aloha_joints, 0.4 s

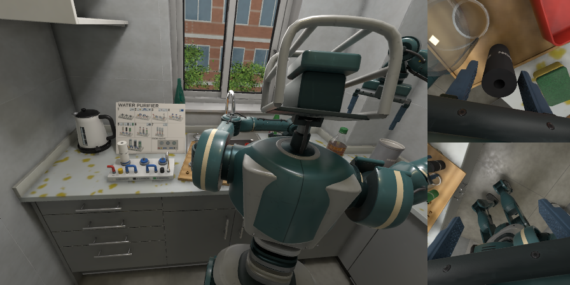R joints 161 53 -112 107 -39 113 -95, 281 -249 459, 0 0 -100, -48 -88 0, 110. L joints 86 0 -91 68 86 -88 125, 490 -61 102, 0 0 -100, 83 -55 0, 60. Torso joints 392. Base. Camera -428 116 686, 85 17 -50, 24 -97 7
[1.498, -0.003, -1.590, 1.182, 1.507, -1.529, 2.175, 0.54, 2.815, 0.933, -1.948, 1.869, -0.684, 1.975, -1.657, 1.00, 0.392, 0.000, 0.000, 0.000]

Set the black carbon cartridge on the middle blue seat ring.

[1.496, 0.001, -1.587, 1.188, 1.507, -1.525, 2.175, 0.27, 2.815, 0.933, -1.948, 1.869, -0.684, 1.975, -1.657, 1.00, 0.392, 0.000, 0.000, 0.000]
